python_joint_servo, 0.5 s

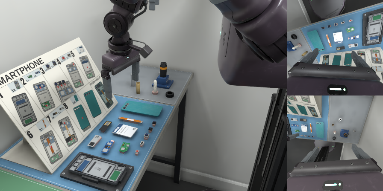R joints 1 141 26 122 -74 54 142, 364 -277 378, 0 0 -100, 0 -100 0, 110. L joints 130 19 -127 116 -46 22 -24, 421 30 185, 4 -15 -99, 50 86 -11, 110. Torso joints 706. Base. Camera 234 730 548, 15 -86 -48, -99 -17 -1
right.servo_j([0.017, 2.457, 0.447, 2.127, -1.285, 0.944, 2.482])
right.gripper.move(0.110)
left.servo_j([2.264, 0.339, -2.212, 2.016, -0.801, 0.385, -0.427])
left.gripper.move(0.110)
torso.move(0.706)
base.move(0.000, 0.000, 0.000)

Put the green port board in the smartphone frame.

right.servo_j([0.017, 2.456, 0.447, 2.128, -1.284, 0.943, 2.483])
left.servo_j([2.108, 0.457, -2.124, 2.011, -0.984, 0.276, 0.232])
